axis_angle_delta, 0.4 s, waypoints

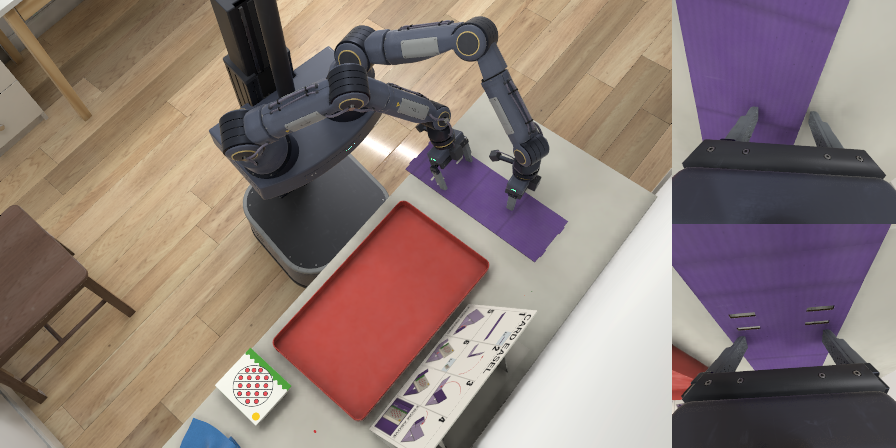R 428 247 18, 43 7 -90, -15 99 0, 110. L 597 324 15, 8 -4 -100, -29 96 -6, 73. Base. Camera 982 -512 1694, -36 21 -91, 63 77 -7

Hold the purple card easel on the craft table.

right position: -0.1 0.0 -1.6; rotation: -0.20 0.98 0.00 0.8; gripper: 11.0
left position: 0.2 -0.9 0.0; rotation: -0.24 -0.95 -0.19 0.3; gripper: 7.3
base: 0.0 0.0 0.0
